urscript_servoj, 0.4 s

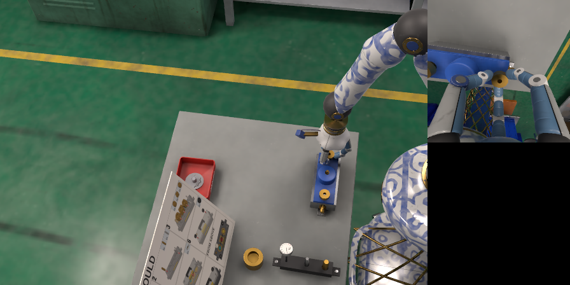R joints 26 30 13 133 -20 19 116, 376 -81 71, 0 0 -100, -37 -93 0, 24, tips 0 -20 146, 20 11 146, -15 8 146. Torso joints 582. Base. Camera 417 793 1558, 17 -50 -85, -98 -19 -9
servoj([0.4540, 0.5154, 0.2241, 2.3281, -0.3453, 0.3317, 2.0161])
rq_move(212)
set_thumb([0.000, -0.020, 0.146])
set_index([0.020, 0.011, 0.146])
set_middle([-0.015, 0.008, 0.146])
set_torso([0.582])
set_base([0.000, 0.000, 0.0000])

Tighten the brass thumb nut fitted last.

servoj([0.2697, 0.5085, 0.0283, 2.3175, -0.0543, 0.3305, 2.6017])
rq_move(239)
set_thumb([0.000, -0.012, 0.143])
set_index([0.010, 0.005, 0.142])
set_middle([-0.006, 0.002, 0.141])
